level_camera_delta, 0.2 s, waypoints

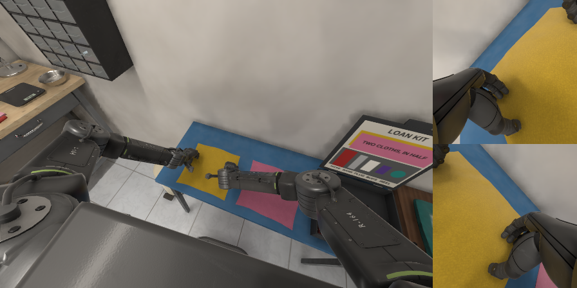R 54 734 342, 0 100 1, 27 -1 96, 45, tips 13 10 104, 18 68 105, 3 68 105, -10 69 102, -23 70 91. L -118 734 411, 1 100 1, -46 1 -89, 45, tips 12 -10 104, 18 -68 105, 3 -68 105, -11 -68 102, -23 -70 92. Base. Head 16 54. Camera 747, 0 81 58, 100 0 0

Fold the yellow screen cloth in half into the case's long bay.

R500502500500498500494t500505501i500495500m500495500r500494500l500493500 L500503500500500500493t502494500i500506500m500506500r500506500l500506500 B500500500
